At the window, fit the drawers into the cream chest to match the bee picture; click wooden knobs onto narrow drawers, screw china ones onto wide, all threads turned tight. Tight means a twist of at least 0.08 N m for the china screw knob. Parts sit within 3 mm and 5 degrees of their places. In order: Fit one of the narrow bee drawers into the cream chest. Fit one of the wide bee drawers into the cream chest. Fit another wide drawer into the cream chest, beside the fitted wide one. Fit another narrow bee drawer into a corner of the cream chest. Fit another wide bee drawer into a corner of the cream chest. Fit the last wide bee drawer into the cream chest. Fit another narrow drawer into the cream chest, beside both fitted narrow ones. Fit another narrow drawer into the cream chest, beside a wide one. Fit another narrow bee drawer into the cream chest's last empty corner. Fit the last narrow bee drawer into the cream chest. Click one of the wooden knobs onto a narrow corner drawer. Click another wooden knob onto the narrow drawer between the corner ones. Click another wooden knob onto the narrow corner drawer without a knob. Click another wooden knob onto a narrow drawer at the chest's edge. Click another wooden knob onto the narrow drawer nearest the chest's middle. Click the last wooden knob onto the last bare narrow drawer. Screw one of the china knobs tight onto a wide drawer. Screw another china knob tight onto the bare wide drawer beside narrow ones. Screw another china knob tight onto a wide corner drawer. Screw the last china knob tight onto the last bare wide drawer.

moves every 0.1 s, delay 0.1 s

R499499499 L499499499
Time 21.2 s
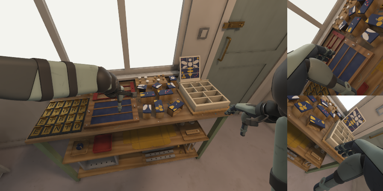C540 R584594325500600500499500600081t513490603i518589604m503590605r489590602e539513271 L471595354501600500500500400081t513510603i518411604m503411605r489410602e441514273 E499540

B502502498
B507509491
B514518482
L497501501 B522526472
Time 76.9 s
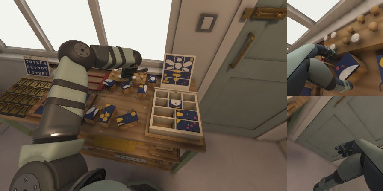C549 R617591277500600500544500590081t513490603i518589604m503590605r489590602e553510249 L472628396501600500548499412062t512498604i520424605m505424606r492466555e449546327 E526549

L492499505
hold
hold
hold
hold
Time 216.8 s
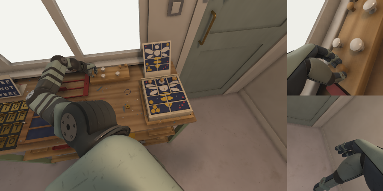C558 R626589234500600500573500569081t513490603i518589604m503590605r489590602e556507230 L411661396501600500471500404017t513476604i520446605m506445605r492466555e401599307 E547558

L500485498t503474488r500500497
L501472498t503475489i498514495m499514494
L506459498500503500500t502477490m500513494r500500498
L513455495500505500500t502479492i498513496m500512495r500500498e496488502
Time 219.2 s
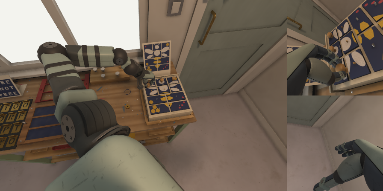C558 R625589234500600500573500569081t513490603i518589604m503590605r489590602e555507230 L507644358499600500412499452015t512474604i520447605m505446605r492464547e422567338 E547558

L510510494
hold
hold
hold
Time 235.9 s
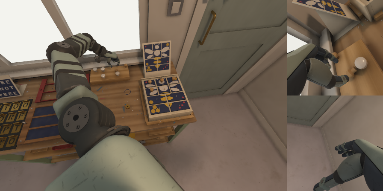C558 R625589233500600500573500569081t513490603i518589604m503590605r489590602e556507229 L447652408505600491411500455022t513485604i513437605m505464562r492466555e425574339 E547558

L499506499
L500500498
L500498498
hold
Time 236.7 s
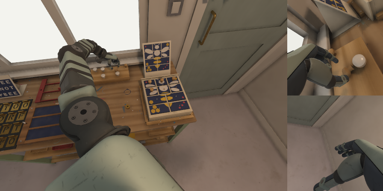C558 R625589233500600500573500569081t513490603i518589604m503590605r489590602e556507230 L447657409507599486412500452022t513485604i513437605m505464562r492466555e429579341 E547558

L500513497
hold
hold
hold
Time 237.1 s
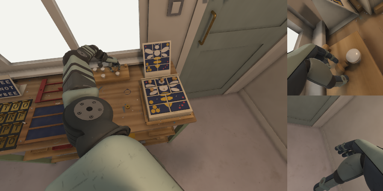C558 R625589233500600500573500569081t513490603i518589604m503590605r489590602e556507229 L447663408507599487412500452022t513485604i513437605m505464562r492466555e430584341 E547558

hold
Lt500497500i499501500
Lt500494500i499504500
Li500505500
Lt500495500
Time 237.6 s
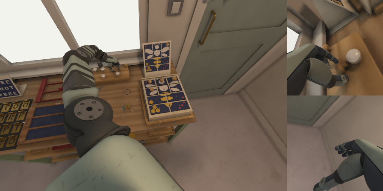C558 R625589233500600500573500569081t513490603i518589604m503590605r489590602e556507229 L447663409507599487412500452017t513481604i512439605m505464562r492466555e430584341 E547558

Lt500496500i500504500
Lt500496500i500504500
Li500504500
Lt501494499i501506499
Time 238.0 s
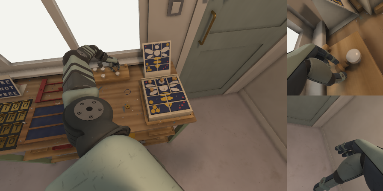C558 R625589233500600500573500569081t513490603i518589604m503590605r489590602e556507229 L447663409507599487412500452010t513477605i513443605m505464562r492466555e430584341 E547558

Lt502482494i503517494m500500498r500500498
Lt503473488i505526488m500500497
Lt502477491i503522491r500500498
Lm500500497r500500498
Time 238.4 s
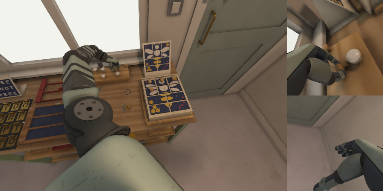C558 R625589233500600500573500569081t513490603i518589604m503590605r489590602e556507229 L447663409507599487412500452007t513474604i513446605m505463560r492466553e430584341 E547558

Lt502479492i504521492r500500498
Lt501481493i503519493m500500497r500500498
Lt501483494i503517494r500500498
L501497499t501485495i502515495m500500497r500500498
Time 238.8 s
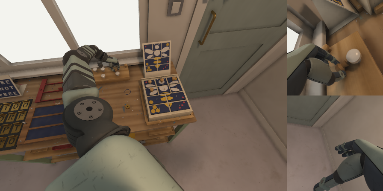C558 R625589233500600500573500569081t513490603i518589604m503590605r489590602e556507230 L447663409507599487412500452007t513474604i513445605m505463557r492466551e430584341 E547558

L501487499t501486496i502514496r500500498
L501477499501500500500m500500498r500500498
L500473498503499502500t501487496i502513496m500499498
L501476496505499503500t501488496i502512496r499499498
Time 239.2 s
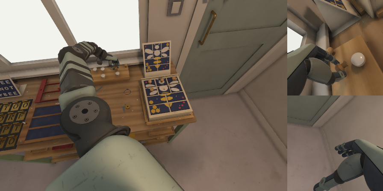C558 R625589233500600500573500569081t513490603i518589604m503590605r489590602e556507229 L447657409507599488412501452008t513475604i513445605m506463554r492466549e428579341 E547558

L503477495507499504500t501489497i502511497
L507482493512499507500
L512488490518499511500t501488496i502512496r500499500e463509472
L515493488522499514500r500499500e464514466
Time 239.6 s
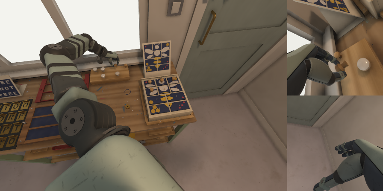C558 R625589233500600500573500569081t513490603i518589604m503590605r489590602e556507229 L449650408500600502413501450008t513475604i513445605m505462553r491465547e419573336 E547558

L516495488526497517500t501487496e471515469
L518498488528497518500t501485495i502514495e479512475
L520499489530497518500t502482494i503517494
L518501489529497518500t502481493i503518494
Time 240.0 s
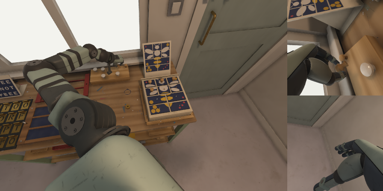C558 R626589234500600500573500569081t513490603i518589604m503590605r489590602e556507230 L455649405476589538415500447008t513475604i513445605m505462553r491464547e407580324 E547558

L517501490527497517500
L515502490525497517500
L512502490522497516500
L511502491519498514500t502483494
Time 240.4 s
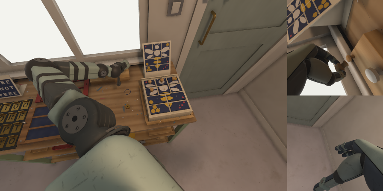C558 R625589234500600500573500569081t513490603i518589604m503590605r489590602e556507230 L461649402455561565418500443008t513474604i513445605m505462553r491464547e408579325 E547558

L511503493518498513500i502517494
L509511495517498512500t501485495i502516495
L509521495516498510500e588515542
L508524495511499506500t501486495i502515495e571520526
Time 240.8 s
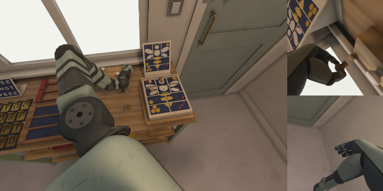C558 R625589234500600500573500569081t513490603i518589604m503590605r489590602e556507230 L464652400444535575420499440008t513474604i513445605m505462553r491464547e427577341 E547558

L506519497t501487496e540516510
L500511498i502514496e514508502
L499503498
hold
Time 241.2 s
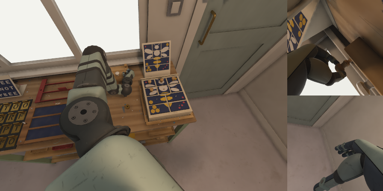C558 R625589233500600500573500569081t513490603i518589604m503590605r489590602e555507230 L465660399442528576420500440008t513475604i513445605m505462553r491464547e447583347 E547558

hold
hold
Lt501487496
L501498499i502513496
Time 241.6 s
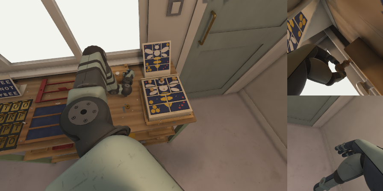C558 R625589234500600500573500569081t513490603i518589604m503590605r489590602e555507230 L466660399442528576420500439008t513475604i513445605m506462553r491464547e447583347 E547558

L501498500t501488496
hold
hold
Lt501486496i502514495
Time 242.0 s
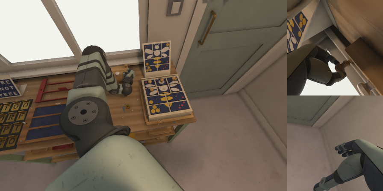C558 R625589234500600500573500569081t513490603i518589604m503590605r489590602e556507230 L466659399442528576420500439008t513475604i513445605m506462553r491464547e447583347 E547558

Lt502485496i503515495
L500500498t502484495i503516495
L499501498
L500503498
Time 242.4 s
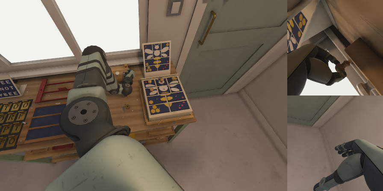C558 R625589234500600500573500569081t513490603i518589604m503590605r489590602e555507230 L466660399442528576420500439008t513475604i514445605m505462553r491464547e447583347 E547558

L500503498i502515495e506501501
L500503498t501485495e505500501
L500502499i501514495e504499501
Lt501486496e501501500
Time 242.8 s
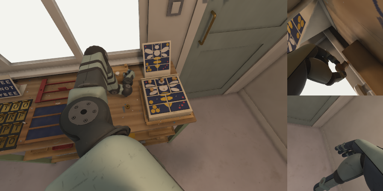C558 R625589234500600500573500569081t513490603i518589604m503590605r489590602e555507230 L466662399442528576420500440008t513475604i514445605m505462553r491464547e448584348 E547558

L500500499t502486496
L500500498i502513496
L500501498
hold
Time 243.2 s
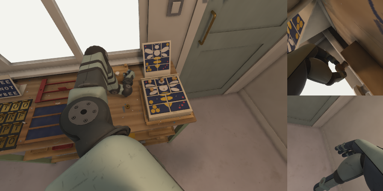C558 R625588234500600500573500569081t513490603i518589604m503590605r489590602e555507230 L466662399442528576420500439008t513475604i513446605m506462553r491464547e449584348 E547558

L500500499
L500500499t501487496i502512496
L499501498
hold
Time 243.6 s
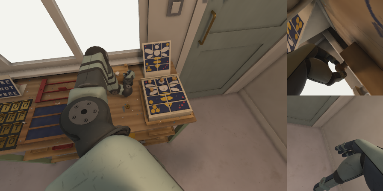C558 R625588234500600500573500569081t513490603i518589604m503590605r489590602e555507230 L466663399442528576420500439008t513475604i513445605m506462553r491464547e449584348 E547558

Lt501486496i502513496
L500499499t502485495i503515495
hold
hold
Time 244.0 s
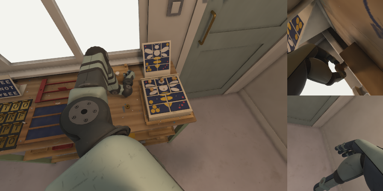C558 R625588234500600500573500569081t513490603i518589604m503590605r489590602e555507230 L466663399442528576420500439008t512475604i513445605m505462553r491464547e449584348 E547558

hold
hold
hold
Lt502491498i501509498
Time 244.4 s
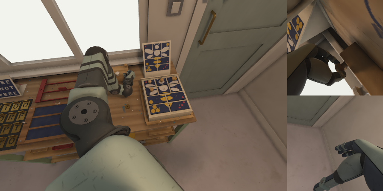C558 R625588234500600500573500569081t513490603i518589604m503590605r489590602e555507230 L466663399442528576420500439008t512474604i514445605m505462553r491464547e449584348 E547558

L499499498t500498500i500502500
Lt500501500i500499500
hold
Lt500501500
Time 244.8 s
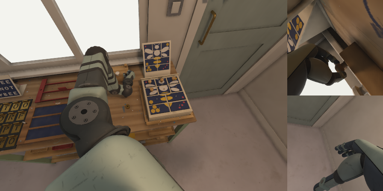C558 R625588234500600500573500569081t513490603i518589604m503590605r489590602e555507230 L466663399442528576420500439010t512476604i513443605m505462553r491464547e449584348 E547558

Lt500501500i500499500
Lt500504500i500496500
Lt500508500i500492500m500501504r500501503
Li500494500m500500505r500502505
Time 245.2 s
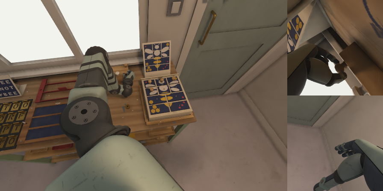C558 R625588234500600500573500569081t513490603i518589604m503590605r489590602e555507230 L466663399442528576420500439014t512478604i513441605m505462553r491464547e449584348 E547558

Li499498500m500500505r500502506
Lm500500505r500501505
Lm500500504
Lm500500503r500500502
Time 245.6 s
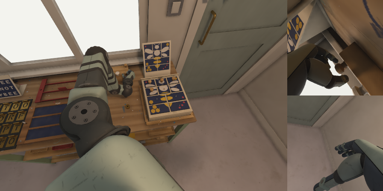C558 R625588234500600500573500569081t513490603i518589604m503590605r489590602e555507230 L466663399442528576420500439022t512484604i512437605m505463560r491466554e449584348 E547558

Lm500500502
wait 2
L503497495
L509493488
L513486482e527486506
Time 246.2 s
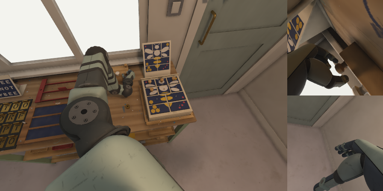C558 R625588234500600500573500569081t513490603i518589604m503590605r489590602e555507230 L466662399442528576420500439022t512484604i512437605m506463562r491466555e450584348 E547558

L514474482
L510466486
L504467492
L500475496
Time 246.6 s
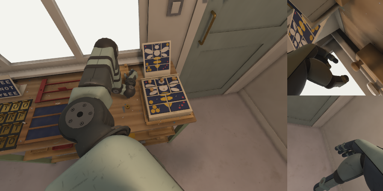C558 R625589234500600500573500569081t513490603i518589604m503590605r489590602e555507230 L471654392442528577420500440022t512484604i512437605m506463562r491466555e461575350 E547558

L498487498
L499496499
hold
hold
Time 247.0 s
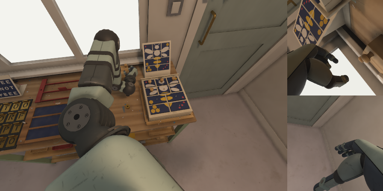C558 R625588234500600500573500569081t513490603i518589604m503590605r489590602e555507230 L472648392442528576420500440022t512484604i512437605m506463562r491466555e463569350 E547558

hold
hold
L499499498
hold
hold
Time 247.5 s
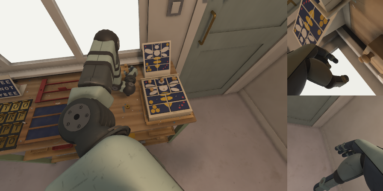C558 R625589234500600500573500569081t513490603i518589604m503590605r489590602e555507230 L472648392442528576420500440022t512484604i512437605m506463562r491466555e462569350 E547558

L500499498
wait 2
Lt500502500i501497500m500500502
Lt500509501i502489501m499498515
Lt500518501i504483501m498483534
Lt501522499i505479499m499463539
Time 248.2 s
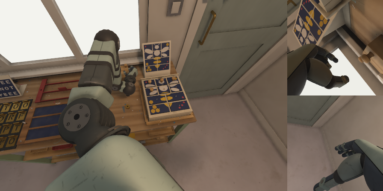C558 R625589234500600500573500569081t513490603i518589604m503590605r489590602e555507230 L472648392442528576420500440026t512487605i513433606m505464567r491466555e463569350 E547558

Lt501517498i505487499m501454527
Li504491498m502465510
Lt500504499m501479501
Lm500491499
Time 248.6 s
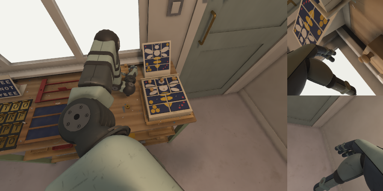C558 R625589234500600500573500569081t513490603i518589604m503590605r489590602e555507230 L472648392442528576420500440080t513509604i519413605m505420606r491466555e463569350 E547558

L499499498t500499500i500501500m500500499
L497498500497500497500t500496501i500505501m500506499e474494499
Re501501501 L495497503492501494500t500493501i500508501m500509500
L493497504488501491500t500491500i500510500m500510500
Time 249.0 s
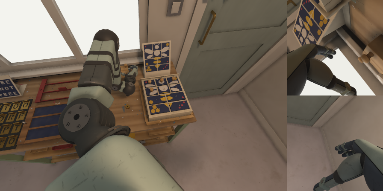C558 R625588234500600500573500569081t513490603i518589604m503590605r489590602e555507230 L471647392442530576420500440081t513508604i520413605m505414605r491466555e459568350 E547558

L493495505488502491500t500489500i500510500m500511500
L495497503489502492500t500489500i500510500m500511500
L499498502489502492500t500489500i500510500m500511500
L501498502489502491500t500489500i500511500m500511500e445550449
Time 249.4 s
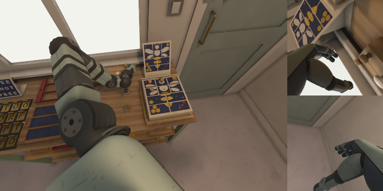C558 R625588234500600500573500569081t513490603i518589604m503590605r489590602e556507230 L470647395448548571419500441057t513496604i520426605m505428605r491466555e424571339 E547558

L499498502489503491500t500490500i500507500m500505500e465540459
L495497504487503491500t500496500i500505500m500505500
L494497506483503489500t500497500i500504500e491509486
L493496507479502487500i500502500m500502500e497501496
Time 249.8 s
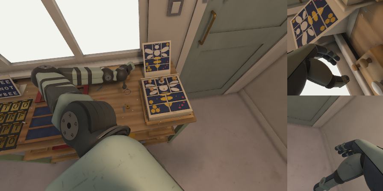C558 R625588234500600500573500569081t513490603i518589604m503590605r489590602e556507230 L469646396458565564417501444036t513485604i520436605m505437605r491466555e407587323 E547558

L492499507475503485500t500501500
L492502508472503483500t500498500i500501500
L494505507471504483500t500491499i500505499m500504499r500500499
L496508504471504483500t499500500i500501500m501500500r501500500
